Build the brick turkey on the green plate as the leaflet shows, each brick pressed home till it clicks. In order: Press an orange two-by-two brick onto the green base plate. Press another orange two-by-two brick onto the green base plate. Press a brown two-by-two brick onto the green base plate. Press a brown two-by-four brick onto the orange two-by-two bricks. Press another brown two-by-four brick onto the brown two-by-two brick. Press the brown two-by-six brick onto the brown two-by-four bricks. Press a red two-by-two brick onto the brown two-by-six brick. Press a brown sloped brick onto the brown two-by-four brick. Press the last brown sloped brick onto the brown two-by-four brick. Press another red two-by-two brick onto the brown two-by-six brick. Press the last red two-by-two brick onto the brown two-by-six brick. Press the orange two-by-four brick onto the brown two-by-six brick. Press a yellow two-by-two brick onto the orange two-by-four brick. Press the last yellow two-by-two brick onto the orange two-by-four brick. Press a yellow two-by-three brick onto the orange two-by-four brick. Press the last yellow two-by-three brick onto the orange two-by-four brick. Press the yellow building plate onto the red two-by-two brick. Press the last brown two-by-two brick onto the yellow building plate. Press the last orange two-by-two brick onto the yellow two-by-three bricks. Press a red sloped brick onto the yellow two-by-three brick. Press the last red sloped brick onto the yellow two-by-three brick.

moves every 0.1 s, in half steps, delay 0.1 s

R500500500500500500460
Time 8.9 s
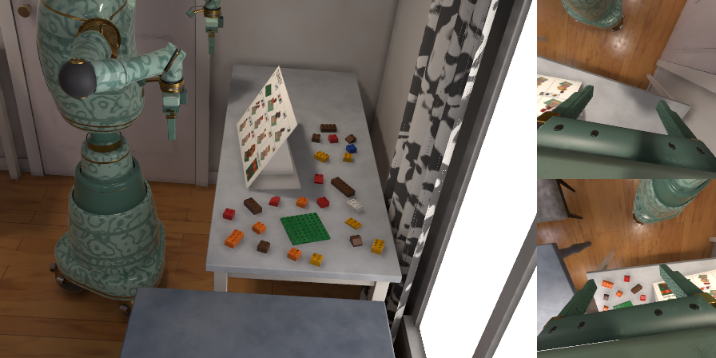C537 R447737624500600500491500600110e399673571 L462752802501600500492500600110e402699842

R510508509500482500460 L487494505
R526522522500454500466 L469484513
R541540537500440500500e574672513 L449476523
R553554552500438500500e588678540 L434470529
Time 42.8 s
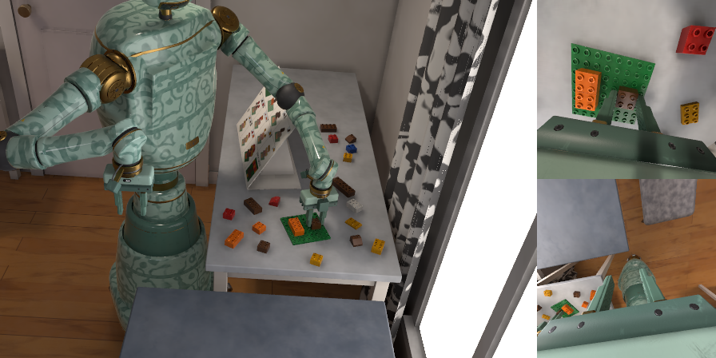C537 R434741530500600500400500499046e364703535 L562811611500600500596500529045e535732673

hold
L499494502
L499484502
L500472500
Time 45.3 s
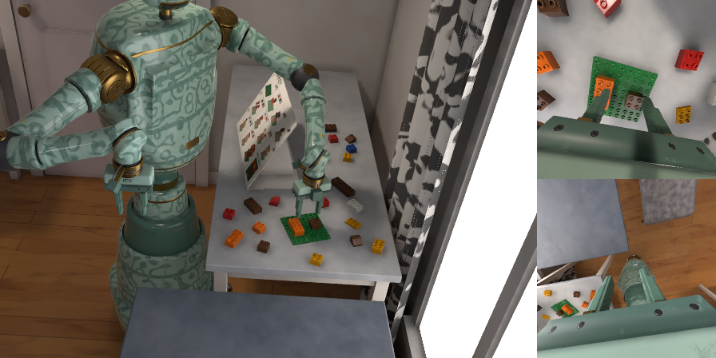C537 R434741530500600500400500499046e364703535 L551803615500600499593500536057e547715680

L411492537500488500500
L411492537500488500500
L413494538501488503500e504496513
L411496537501488503500
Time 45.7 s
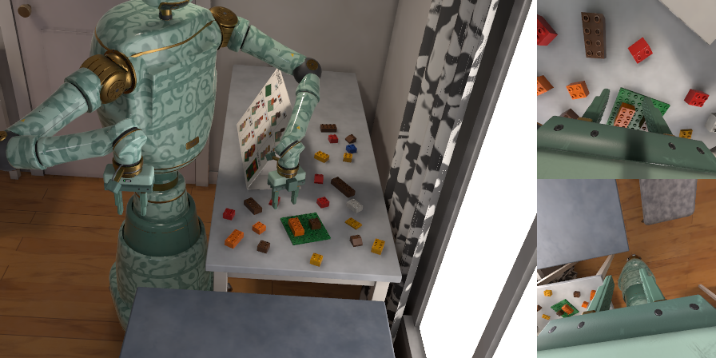C537 R434741530500600500400500499046e364703535 L534802622501600499590499544057e548714685

L414498537502486501500
L425510531500486500500
L442520524500488500500
L469524513499492502500
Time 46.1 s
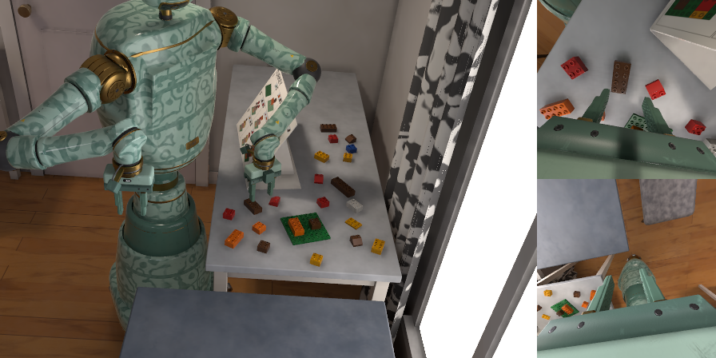C537 R434741530500600500400500499046e364703535 L515802630501600499585500553057e548716686

L488524505499496502500
L497516501500498500500
hold
hold
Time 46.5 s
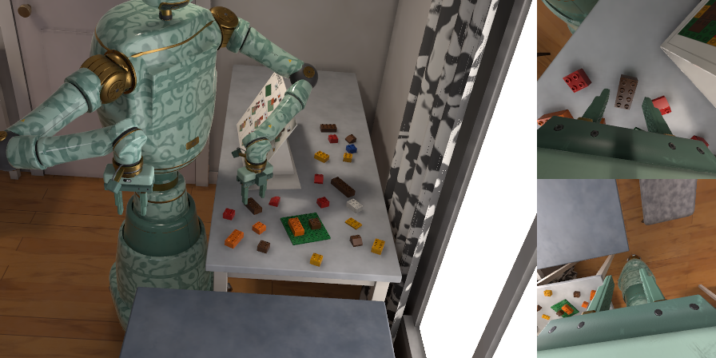C537 R434741530500600500400500499046e364703535 L511807632500600499582500557057e546720686

hold
hold
L501508498
L500518496
L499524497
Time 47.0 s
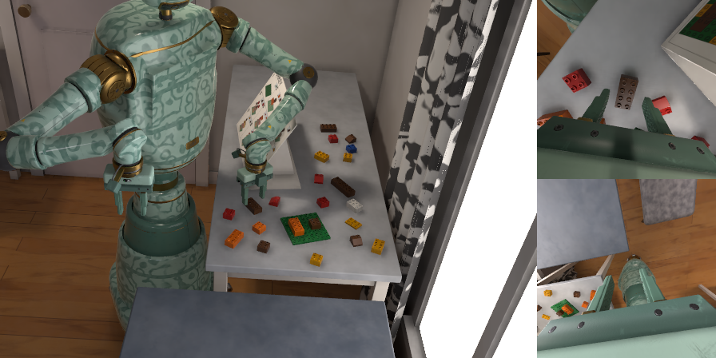C537 R434741530500600500400500499046e364703535 L511808631501600499582500557057e546721686

L500522500
L500516500
L500512500500500500460
L497508501500500500460
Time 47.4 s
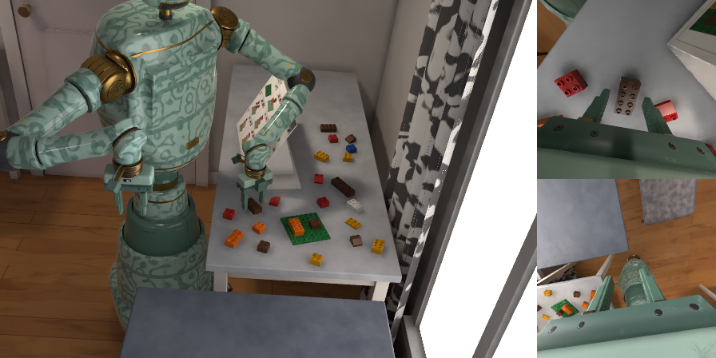C537 R434741530500600500400500499046e364703535 L511812631500600499582500557057e544724685

L500504500500500500460
L500500500500500500469
hold
hold
L505476498500504500500
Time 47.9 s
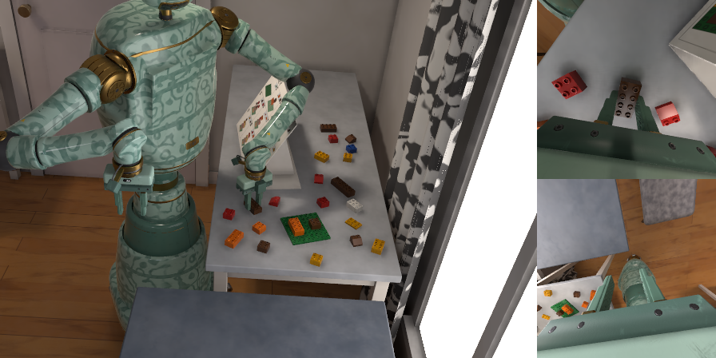C537 R434741530500600500400500499046e364703535 L511814631500600499582500557030e544724685

L514452491500508500500
L539448473500512500500
L565456452502514501500
L581466443502514501500
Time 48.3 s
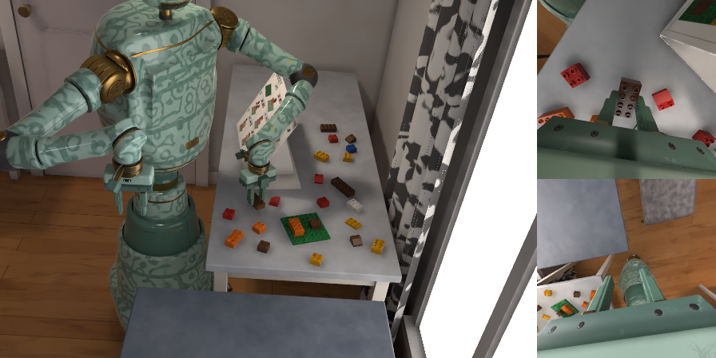C537 R434741530500600500400500499046e364703535 L517804627500600499586500551030e547717683

L585476440500514500500
L585482440499516497500
L582488441499516497500
L571500449498514499500
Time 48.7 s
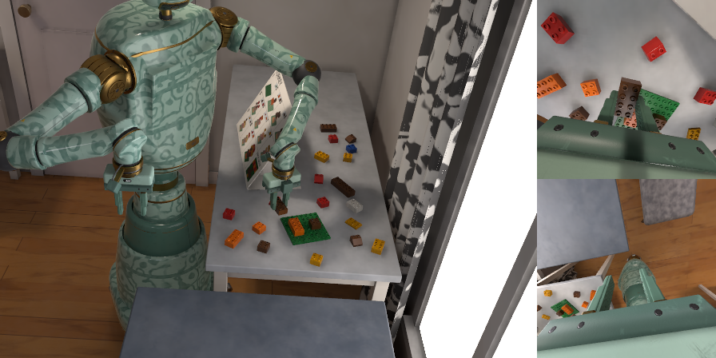C537 R434741530500600500400500499046e364703535 L536800613500600500592500540030e547714676

L557512459498514499500
L534522477499512497500
L513524493499510497500
L500516500
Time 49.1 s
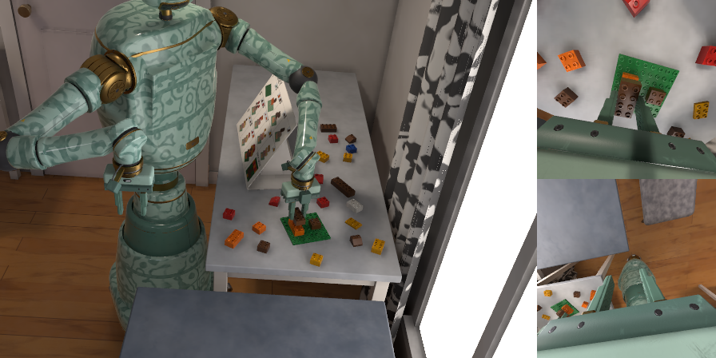C537 R434741530500600500400500499046e364703535 L546802606500600500595500532030e544716671

hold
L499502502
hold
hold
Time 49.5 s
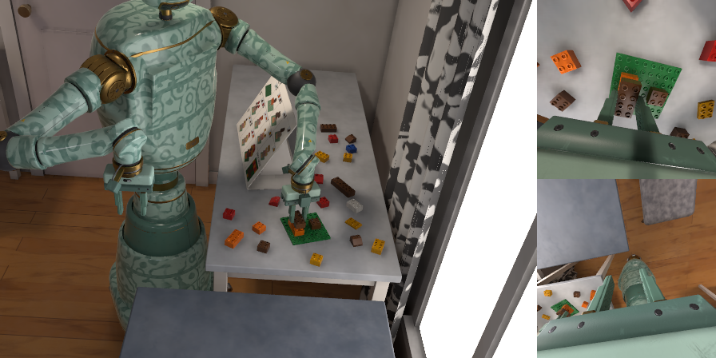C537 R434741530500600500400500499046e364703535 L547804606501600499596500529030e543717671

hold
hold
L497502501501500503500
L497506501
L499508502
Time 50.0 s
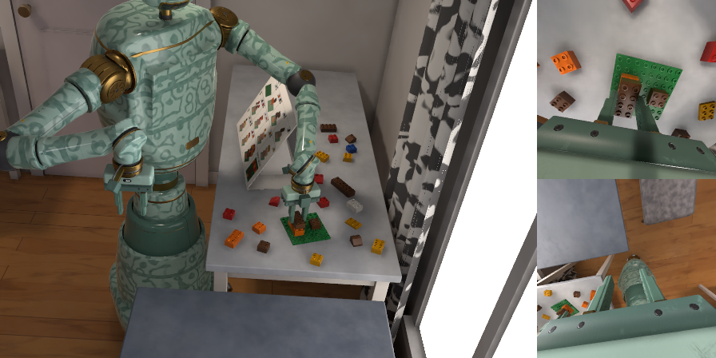C537 R434741530500600500400500499046e364703535 L546805606499600500596501530030e543718671

L502506501
L500504500
L500504500
L499508502
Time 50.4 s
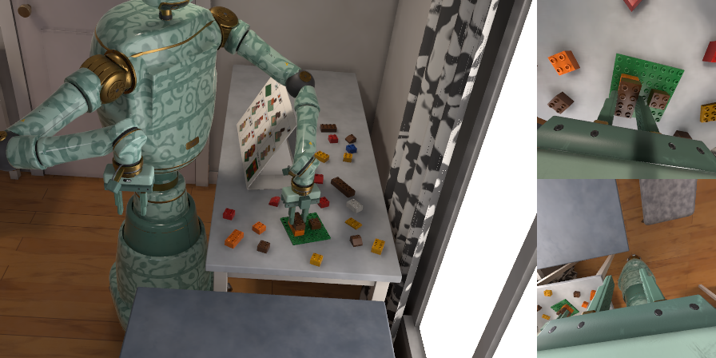C537 R434741530500600500400500499046e364703535 L546806606500600500596501530030e542719670

L499514502
L499524502
L499532502
L499534502
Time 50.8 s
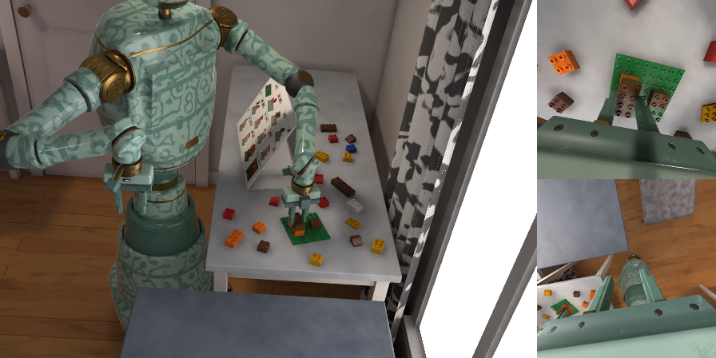C537 R434741531500600500400500499046e364703535 L546807606499600499596501530031e542719670

hold
hold
L499516502
L499506502
L499504502
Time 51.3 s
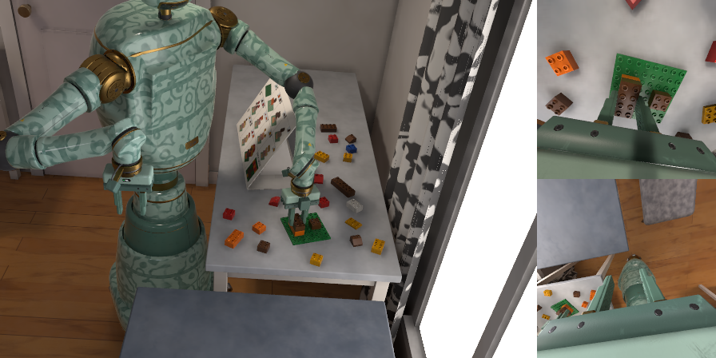C537 R434741530500600500400500499046e364703535 L546807606500600499596500530030e542720670

L499502502499500502515
Le499494497
L499500502
hold
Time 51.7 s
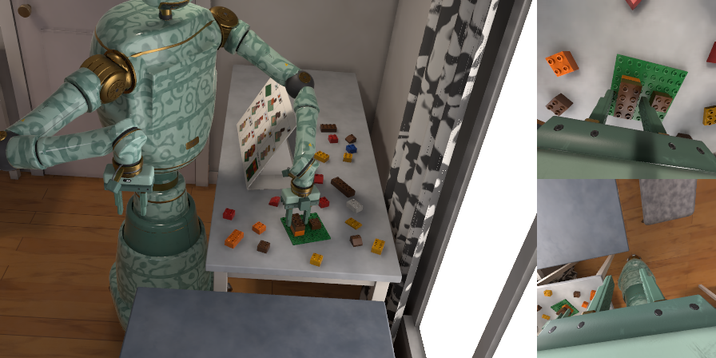C537 R434741530500600500400500499046e364703535 L546808606499600499596501530045e542719670

L502494501
L503472504
L508454511
L526454538
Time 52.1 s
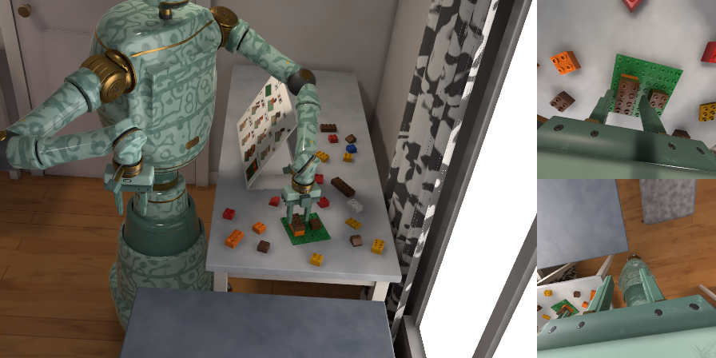C537 R434741530500600500400500499046e364703535 L547802607499600499596501529045e544715672

L547462567502500501512
L558480584
L558494588
L551502594
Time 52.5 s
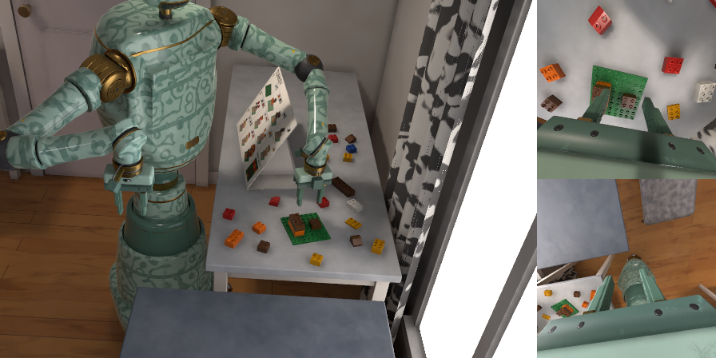C537 R434741530500600500400500499046e364703535 L557797622499600499596501529057e549711684

L544502599
L537502602
L532502604500496500500
L526502603500488500500e495482580
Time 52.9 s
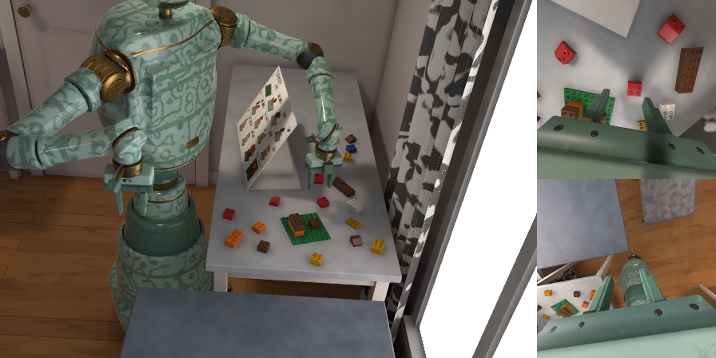C537 R434741530500600500400500499046e364703535 L566797643499600499595501530057e551710703

L523502604502478501500
L520502605502470501500
L518504606500468500500
L517504608500466500500
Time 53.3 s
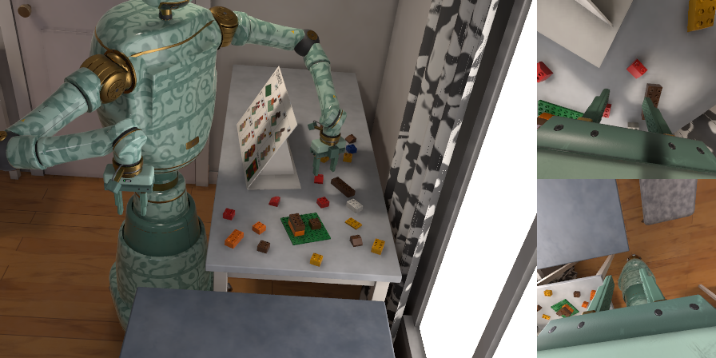C537 R434741530500600500400500499046e364703535 L571798667499600499588501547057e548706721

L517502608502466501500
L515502607502466501500
L516500605500466500500
L516500605500466500500
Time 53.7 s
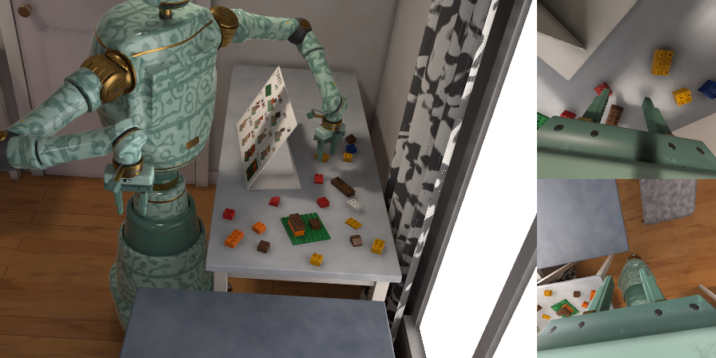C537 R434741530500600500400500499046e364703535 L575798693499600499571501570057e540701740

L517502608500466500500
L517502608503466499500
L516502605503466499500
L516502605500466500500
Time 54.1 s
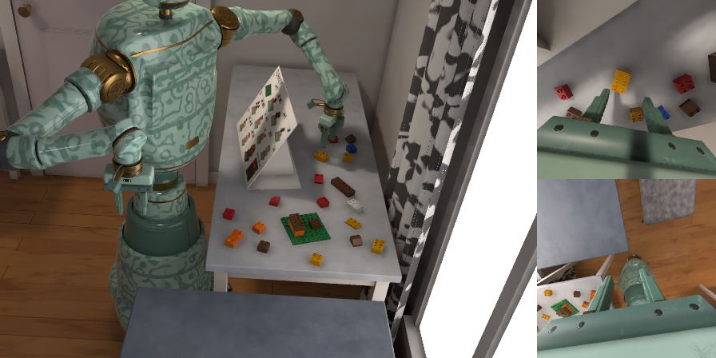C537 R434741530500600500400500499046e364703535 L578799714500600499553501585057e535699747

L515500607500466500500
L515500607500466500500
L516502605500466500500
L516504605501466498500
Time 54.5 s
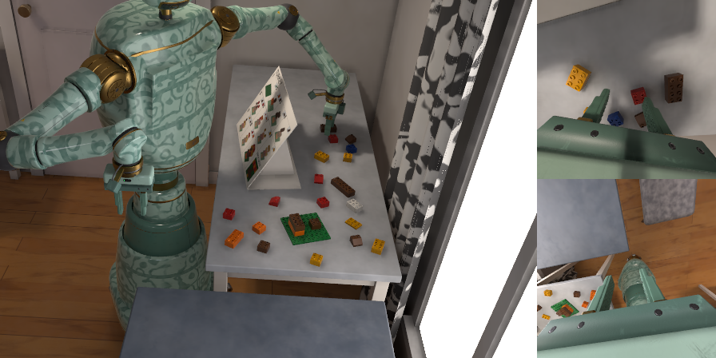C537 R434741530500600500400500499046e364703535 L582799740500600499525501597057e530697753

L517506603503466499500
L513516588502466501500
L510524568500468500500
L505528539501474498500e516524477
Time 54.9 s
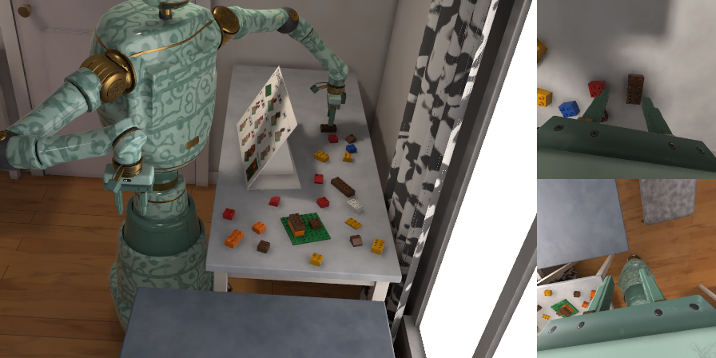C537 R434741530500600500400500499046e364703535 L585802758499600499502501600057e531699752

L502528514501480498500e513520480
L502516501
L498506499502498501500
hold
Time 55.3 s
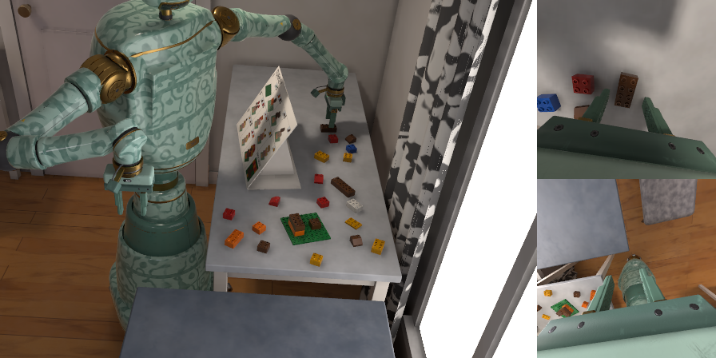C537 R434741530500600500400500499046e364703535 L586807762500600499490501600057e533704748

hold
hold
L498510499
L496520495
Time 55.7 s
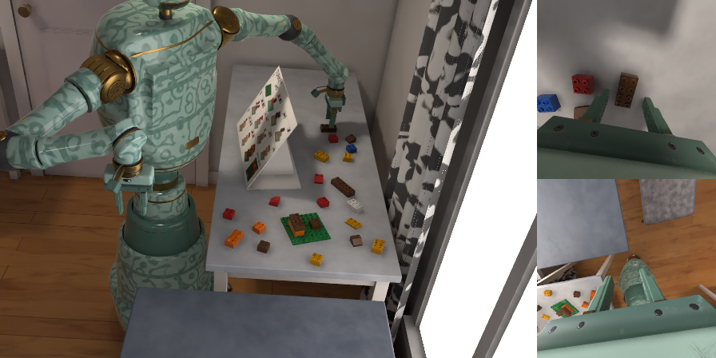C537 R434741530500600500400500499046e364703535 L586807762500600499490501600057e533704748

L496524495
L499522497
L500518500
L500512500500500500460
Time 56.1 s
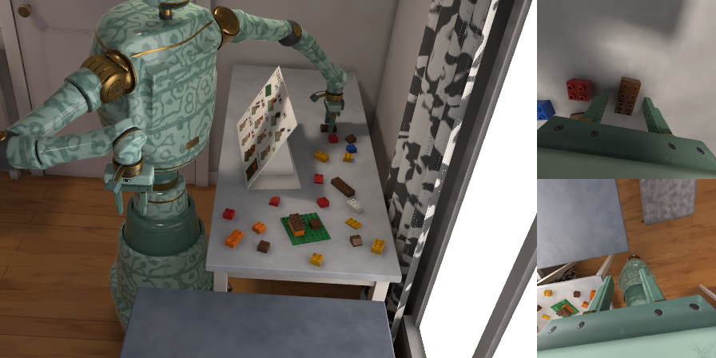C537 R434741530500600500400500499046e364703535 L585812761500600499490501600057e534708745

L499508502500500500460
L498504499500500500460
L500500500501500498490
L500500500501500498490
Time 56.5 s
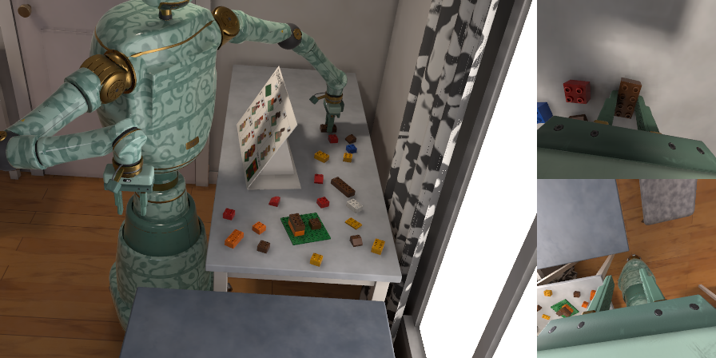C537 R434741530500600500400500499046e364703535 L585814761500600499490501600030e534711744

L500502500500500500490
hold
hold
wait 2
L501476494500506500500
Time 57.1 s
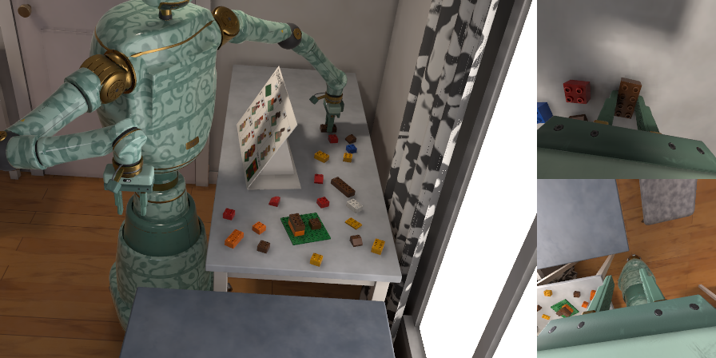C537 R434741530500600500400500499046e364703535 L585814761500600499490501600030e534711744

L500454482500512500500
L499452450500518500500
L499462414500524500500
L502476395500526500500
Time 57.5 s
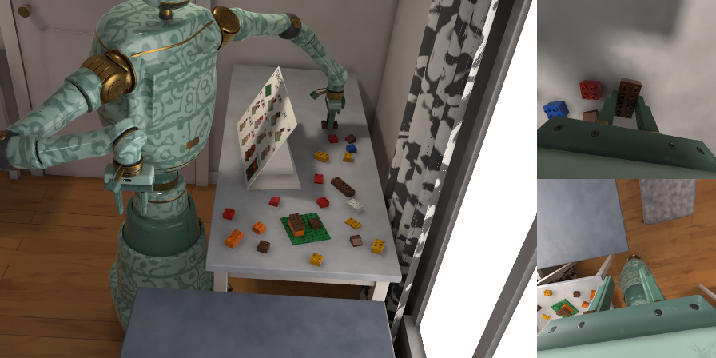C537 R434741531500600500400500499046e364703535 L585806755500600500499500600030e533702749

L501488393499524502500
L499494392499524502500
L500494390498526499500
L499494392498526499500
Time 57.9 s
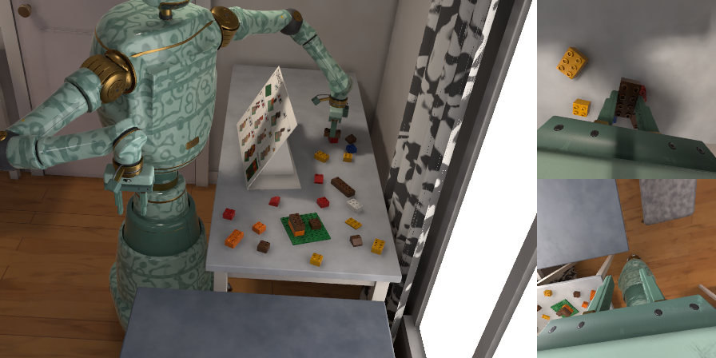C537 R434741530500600500400500499046e364703535 L585803732500600500518500598030e535699748

L499496392499524502500
L497496393499524502500
L495496392500526500500
L492494393500526500500
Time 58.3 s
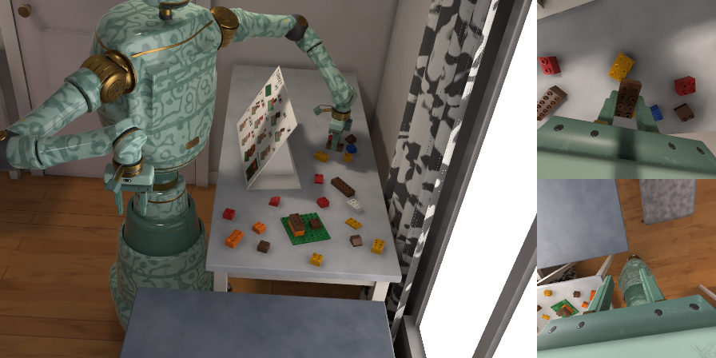C537 R434741530500600500400500499046e364703535 L585802708500600499537501593030e540702740

L488494393500524500500
L485496393498524499500
L482496394498524499500
L478494394500524500500
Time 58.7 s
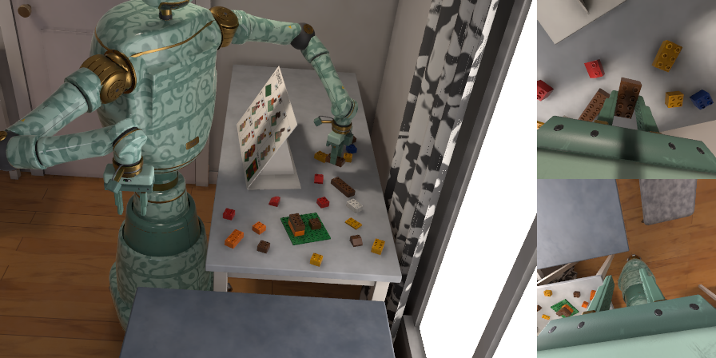C537 R434741530500600500400500499046e364703535 L583801684500600499554500584030e545705729

L475494395500526500500
L473496396500526500500
L468496396500524500500
L467494398500524500500e510506424
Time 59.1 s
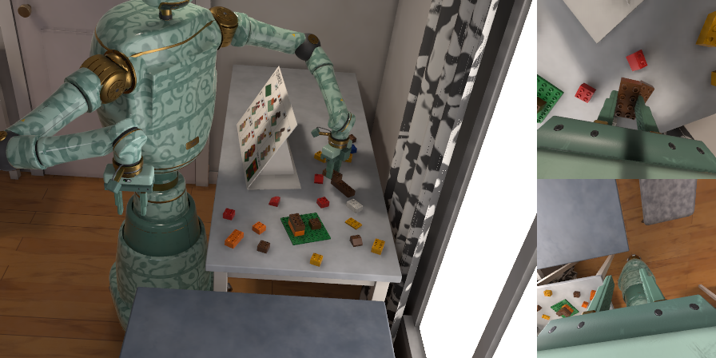C537 R434741530500600500400500499046e364703535 L578800660500600500570500572030e549708715

L464494399500526500500e507504420
L464494399498526499500
L465494397498524499500
L467496398500524500500
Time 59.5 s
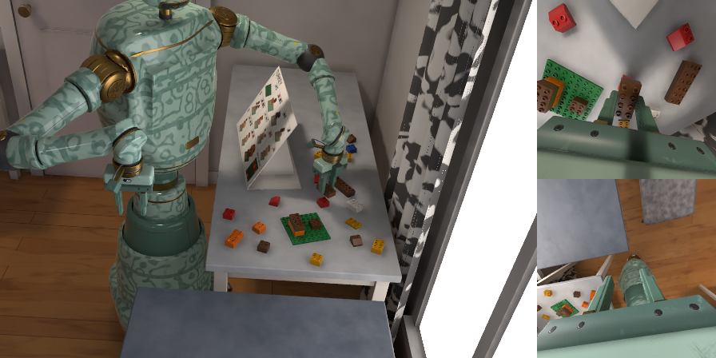C537 R434741530500600500400500499046e364703535 L569799634500600500584500555030e551710693

L465502401500526500500
L469510416498524499500
L477520434498524499500
L488526462498520499500
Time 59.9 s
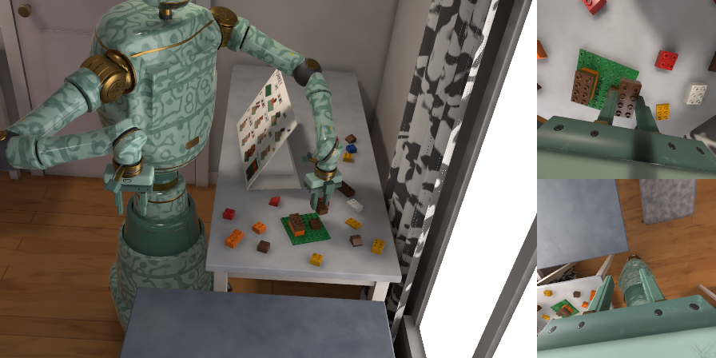C537 R434741530500600500400500499046e364703535 L563800616500600500592500540030e547714679

L495526488498514499500
L500516500500508500500
L499504502500502500500
hold
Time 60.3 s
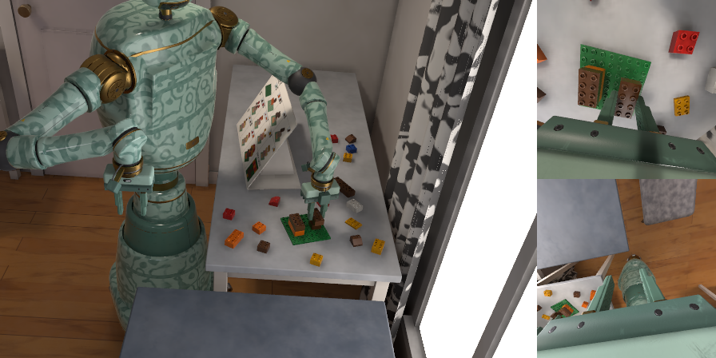C537 R434741530500600500400500499046e364703535 L562805611499600500596501529030e544718673

hold
L502500501
hold
hold
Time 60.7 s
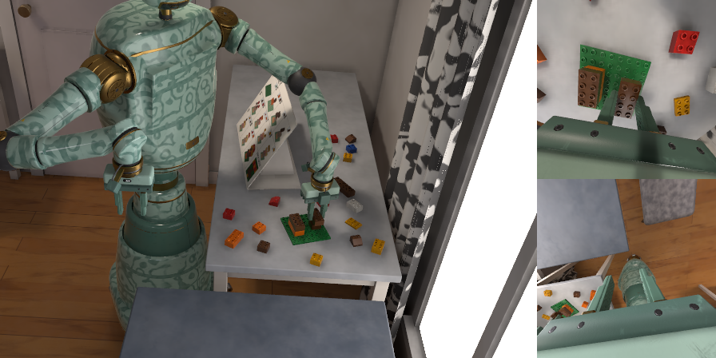C537 R434741530500600500400500499046e364703535 L562805611500600499596501529030e544718673

hold
L500502500
L502504501
L502506501
L500506500
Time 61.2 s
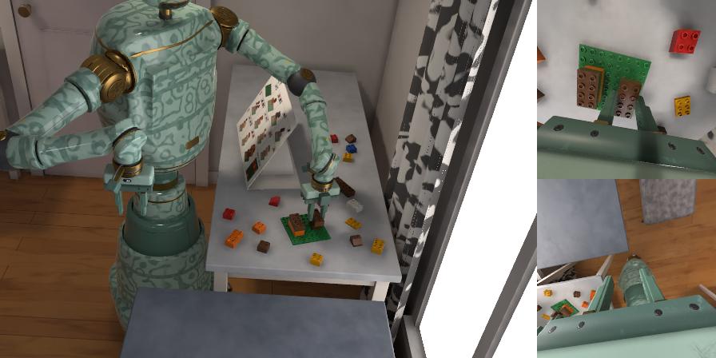C537 R434741530500600500400500499046e364703535 L562805611499600500596501529030e543718673

L500504500
L500504500
L500508500
L500514500
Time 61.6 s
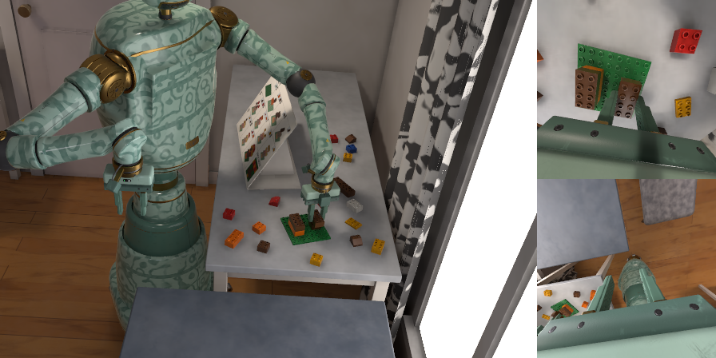C537 R434741530500600500400500499046e364703535 L562806611499600500596501530030e543719672

L500520500
L500526500501500498500
hold
hold
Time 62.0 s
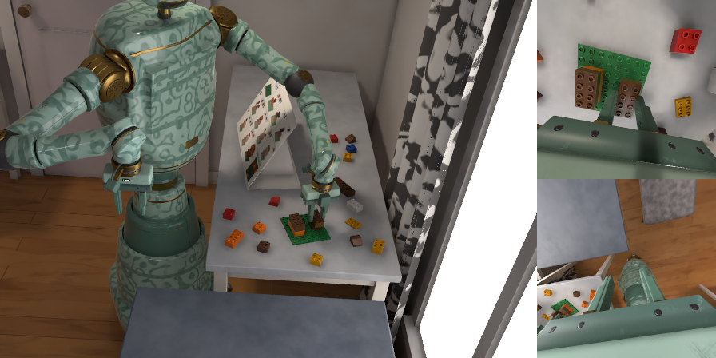C537 R433741531500600500400500499046e364703535 L562806611499600500596500529031e542719671

L500514500
L500504500
L500496500
L500492500
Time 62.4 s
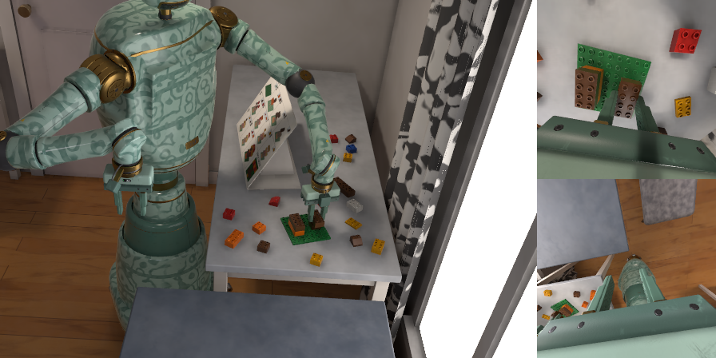C537 R434741530500600500400500499046e364703535 L562806611500600500596500529030e543719672

L497492501e503490499
Le502492496
L499502502
L499506502
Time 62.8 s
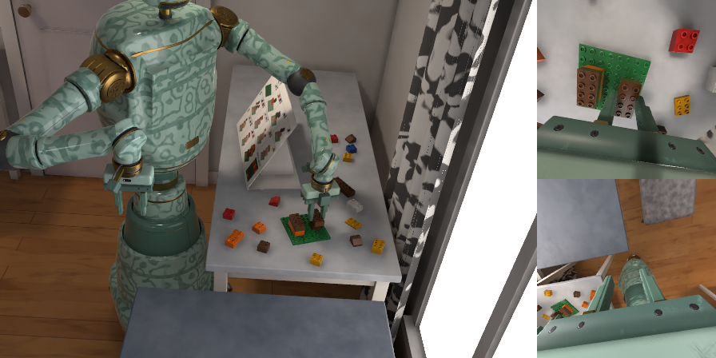C537 R434741530500600500400500499046e364703535 L562805611500600500596500529030e543717672

hold
L498504499
L498508499
L499510502
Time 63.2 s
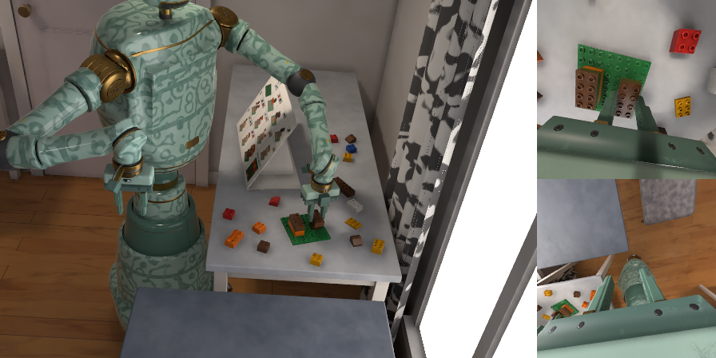C537 R434741530500600500400500499046e364703535 L562806611500600500596500529030e543718671

L499516502
L499520502
L499516502
hold
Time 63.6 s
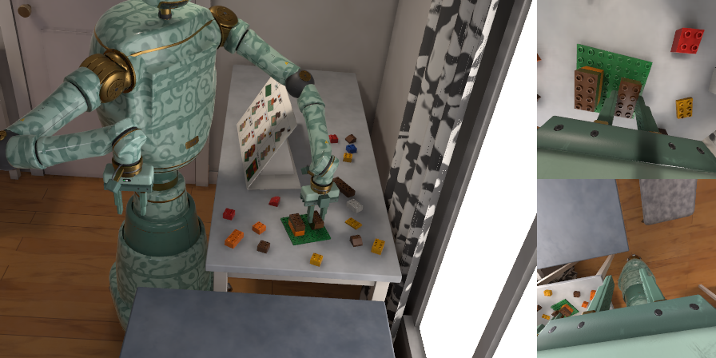C537 R434741531500600500400500499046e364703535 L562807611500600500596500529030e542719671

hold
L499510502
L499506502
L499504502
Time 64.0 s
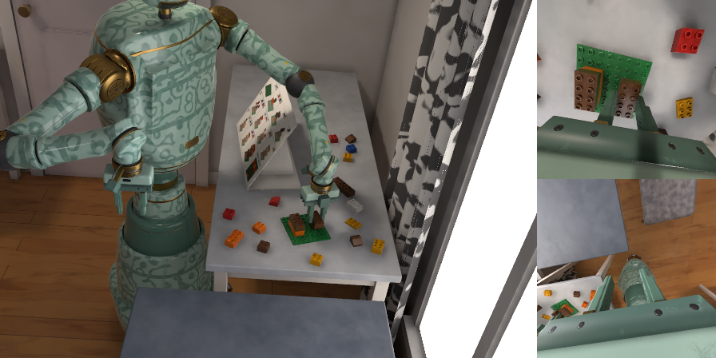C537 R434741530500600500400500499046e364703535 L562807611500600500596500529030e542719671

L499502502500500500515
hold
L500500500
L500496500
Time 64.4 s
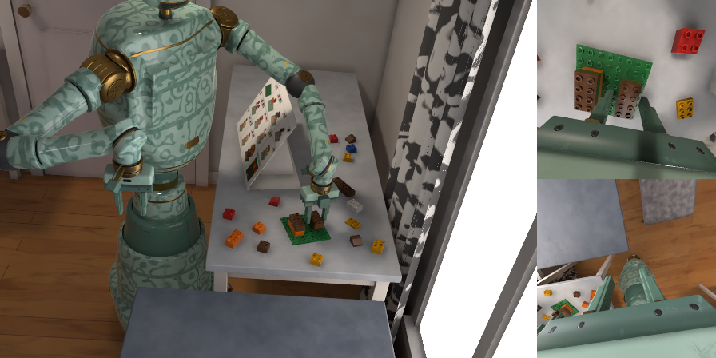C537 R434741530500600500400500499046e364703535 L562808611500600500596500529045e542719671

L500492500
L503476504
L506458510500496500500
L518458539500492500500
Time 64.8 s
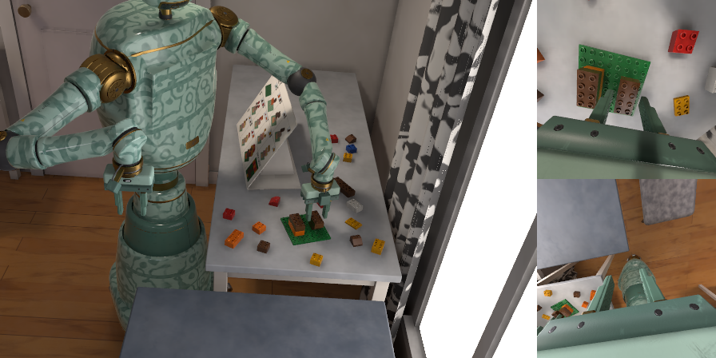C537 R434741530500600500400500499046e364703535 L562804611500600500595500530045e543717672

L535466567500490500512
L545482584501488503500
L546494586501488503500e518484570
L545502588500490500500e513488567
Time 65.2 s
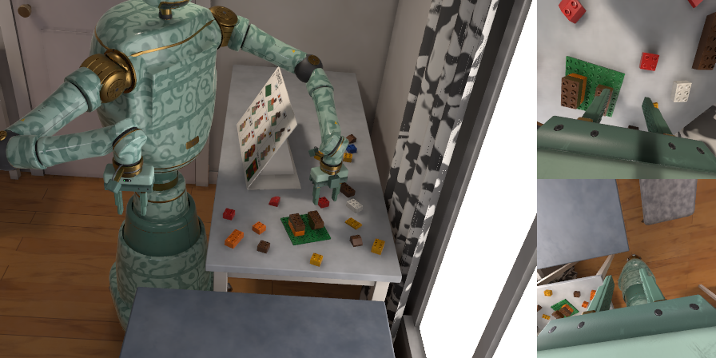C537 R434741530500600500400500499046e364703535 L570798626500600500593500538057e549712685

L546504589500490500500e506492566
L546506586500488500500
L546506586500488500500
L546508586500488500500
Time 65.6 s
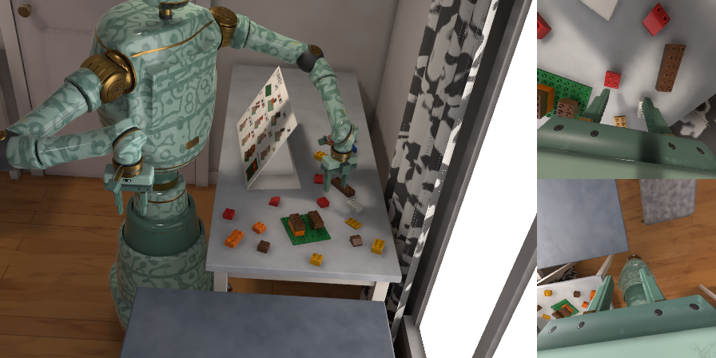C537 R434741530500600500400500499046e364703535 L581799648500600500589500546057e551710703

L544512585500488500500
L537520573500488500500
L528526555500490500500
L516528531500492500500
